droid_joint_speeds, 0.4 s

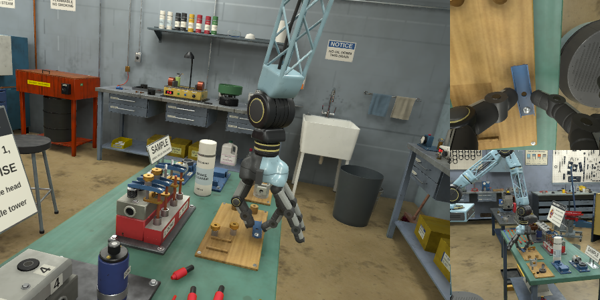R joints -8 46 -15 123 34 18 139, 568 -46 41, -5 -1 -100, -99 -10 5, 16, tips 0 -22 175, 30 101 174, 0 18 177, -30 104 172. Torso joints 567. Camera 392 674 415, 36 -89 -27, -91 -40 12

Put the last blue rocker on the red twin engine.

[-0.19, -0.19, -0.19, -0.16, -0.28, 0.35, -0.18, 0.99, 0.000, 0.000, 0.000, 0.000, -0.007, 0.001, 0.000, 0.000, 0.000, 0.000, -0.004, 0.002, 0.000]
